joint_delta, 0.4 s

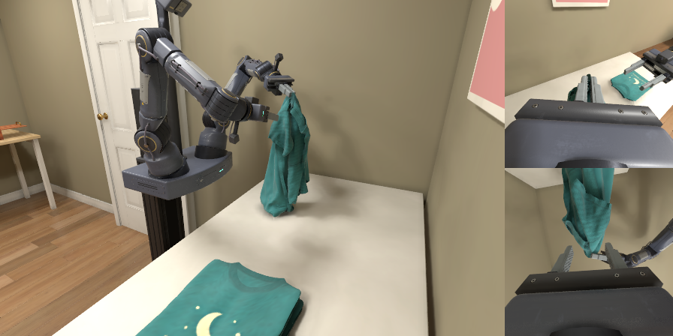R joints -21 24 -35 97 69 83 60, 481 -86 423, 12 95 -27, -99 12 -1, 61. L joints -109 -25 -75 116 -70 20 33, 496 87 485, 76 -54 -34, -58 -82 0, 5. Torso joints 586. Base. Camera 897 -923 580, -46 82 -34, 87 49 -1

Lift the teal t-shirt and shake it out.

R492530523507524482477497 L471425507487528543409499 B500500500
